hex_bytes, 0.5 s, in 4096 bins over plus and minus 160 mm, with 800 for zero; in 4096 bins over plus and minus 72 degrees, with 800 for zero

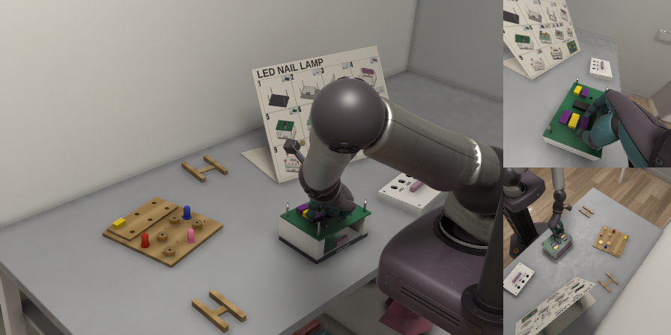R 173 802 1222, -26 91 31, 78 0 63, 13, tips 16 27 125, 15 66 126, 7 44 65, -10 42 58, -22 41 53. Base. Camera 891, 2 49 87, 100 -3 0

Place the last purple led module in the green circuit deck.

7FE7FC802800800800C477F67548127F38BE8158007FD81B80180081A7FD800818800800800
